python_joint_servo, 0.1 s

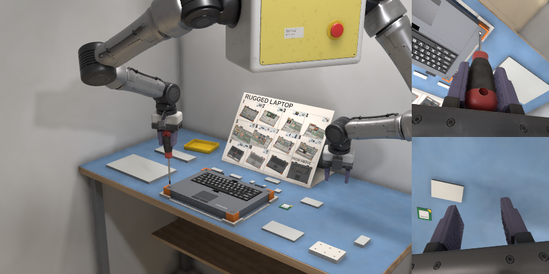R joints -35 25 -16 113 1 -69 66, 172 -282 119, 14 -11 -98, -62 -79 0, 52. L joints 54 41 -93 93 59 -66 -155, 455 219 210, 0 0 -100, 57 82 0, 31. Torso joints 655. Base. Camera -1154 623 829, 89 -30 -34, -32 -95 -1
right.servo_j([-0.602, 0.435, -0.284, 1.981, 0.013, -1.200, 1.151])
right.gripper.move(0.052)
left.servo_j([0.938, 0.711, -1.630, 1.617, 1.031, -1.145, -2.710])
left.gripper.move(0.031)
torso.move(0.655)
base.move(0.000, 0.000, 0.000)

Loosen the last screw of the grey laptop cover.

left.servo_j([0.950, 0.713, -1.647, 1.618, 1.037, -1.135, -2.819])
left.gripper.move(0.000)
